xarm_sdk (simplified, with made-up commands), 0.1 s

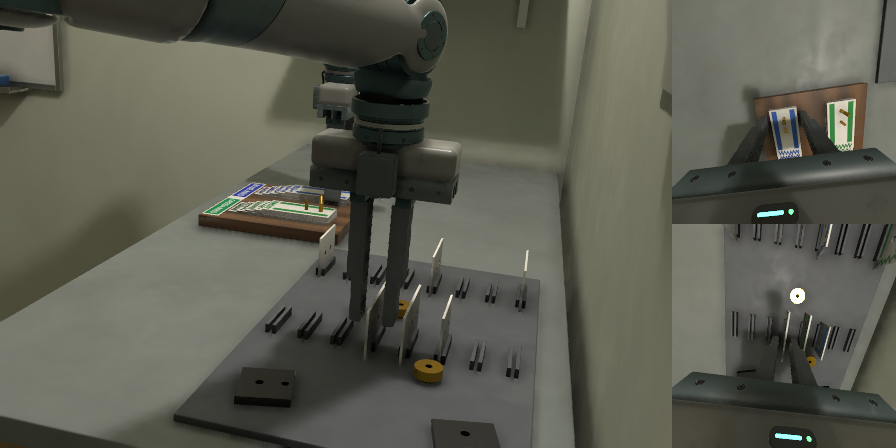R 560 -512 50, 0 0 -100, 81 -58 0, 21. L 688 -53 43, 0 0 -100, -57 -82 0, 61. Base. Camera 292 -1109 338, 33 89 -30, 94 -33 6
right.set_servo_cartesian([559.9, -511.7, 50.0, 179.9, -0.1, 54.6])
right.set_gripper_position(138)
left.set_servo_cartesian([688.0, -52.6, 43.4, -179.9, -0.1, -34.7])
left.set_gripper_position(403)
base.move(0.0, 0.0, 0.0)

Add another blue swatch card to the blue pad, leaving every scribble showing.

right.set_servo_cartesian([559.7, -511.7, 51.0, 179.6, 0.0, 54.9])
right.set_gripper_position(2)
left.set_servo_cartesian([687.6, -53.2, 43.2, -179.9, 0.0, -34.7])
left.set_gripper_position(422)
base.move(-0.1, -0.1, 0.0)
